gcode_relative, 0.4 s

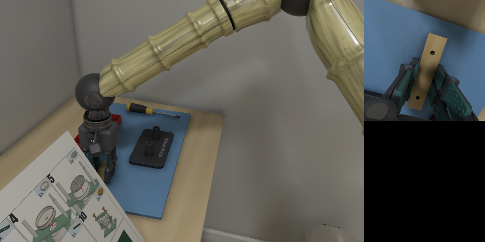R 776 -215 832, 0 1 -100, 94 33 1, 27. Base. Camera 346 209 1360, 38 -76 -53, -88 -48 7

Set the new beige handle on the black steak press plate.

G91 G1 X-0.9 Y-20.7 Z58.0 A0.0 B0.0 C0.0 S1.3
